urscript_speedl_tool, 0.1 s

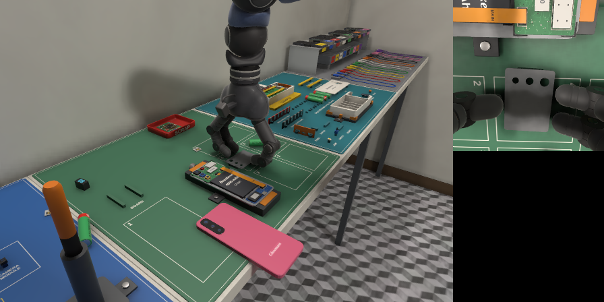R 39 341 577, 1 100 0, -76 1 64, 49, tips 0 -36 158, 15 35 160, -15 35 160. Base. Camera 349, 0 49 87, 100 -1 0

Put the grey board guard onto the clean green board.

speedl(in_tool([0.000, 0.000, 0.000, 0.00, 0.00, 0.00]), a=5)
rq_move(174)
set_thumb([0.000, 0.000, 0.000])
set_index([0.000, 0.000, 0.000])
set_middle([0.000, 0.000, 0.000])
set_base([0.000, 0.000, 0.00])
